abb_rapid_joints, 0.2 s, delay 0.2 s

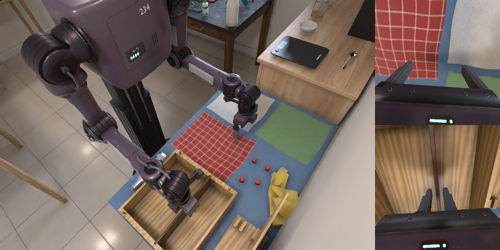R joints -6 -1 2 101 -13 -95 -79, 420 -214 87, 0 0 -100, 100 0 0, 23. L joints -12 0 -2 103 0 -91 2, 390 213 64, 0 0 -100, 0 100 0, 110. Torso joints 865. Base. Camera 647 -332 901, -45 39 -80, 75 65 -10
T_ROB_R: MoveAbsJ [-6.2,-1.2,1.6,101.2,-12.8,-94.8,-79.2], vmax, fine, tool0;
T_ROB_R: g_MoveTo 23.5;
T_ROB_L: MoveAbsJ [-12.0,0.5,-2.2,102.9,0.2,-90.9,2.1], vmax, fine, tool0;
T_ROB_L: g_MoveTo 110.0;
Set_torso [865.0];
Set_base [0.0,0.0,0.0];

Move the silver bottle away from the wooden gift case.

T_ROB_R: MoveAbsJ [-14.2,-2.5,0.7,114.2,-13.5,-99.9,-78.2], vmax, fine, tool0;
T_ROB_R: g_MoveTo 42.4;
T_ROB_L: MoveAbsJ [-12.0,0.5,-2.2,103.0,0.2,-90.9,2.1], vmax, fine, tool0;
